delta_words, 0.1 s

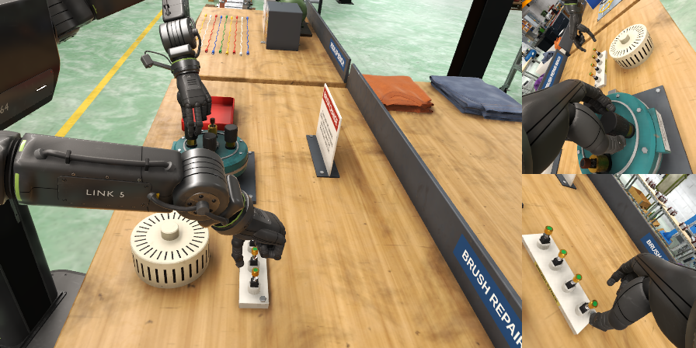R 26 461 441, 0 100 0, 91 0 42, 30, tips 13 10 105, 12 69 105, 5 37 62, -9 33 56, -18 33 50. L -135 420 796, 0 100 2, -47 -2 88, 36, tips 12 -15 104, 20 -63 105, 5 -63 105, -8 -34 55, -18 -33 49. Base. Camera 1435, 4 56 83, 100 -7 0

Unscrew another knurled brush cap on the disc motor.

R right 0 open 1t500500500i500501500m500500500r500500500l500500500 L right 3 up 1 near 1 tipnear 1 cw 30t500500500i500500500m500500500r500500500l501500501 B500500500
